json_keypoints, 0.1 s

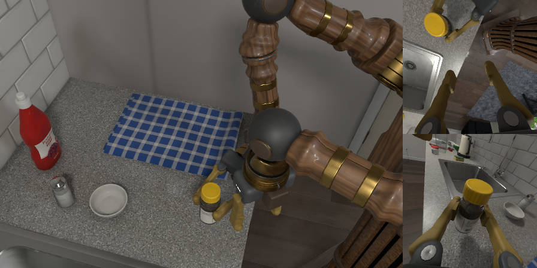R 491 -242 95, 93 29 -24, 30 -95 1, 38. L 458 -143 188, 0 1 -100, -99 10 1, 60. Camera 723 97 789, -34 -56 -76, -86 50 2
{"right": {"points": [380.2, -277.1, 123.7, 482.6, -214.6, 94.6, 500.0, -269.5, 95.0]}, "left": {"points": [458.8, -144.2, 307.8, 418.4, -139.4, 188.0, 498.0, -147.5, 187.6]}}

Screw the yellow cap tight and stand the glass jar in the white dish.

{"right": {"points": [368.0, -227.6, 123.9, 464.9, -158.7, 94.8, 484.3, -202.8, 95.2]}, "left": {"points": [460.0, -152.2, 302.0, 420.1, -152.6, 181.9, 500.1, -151.4, 182.0]}}
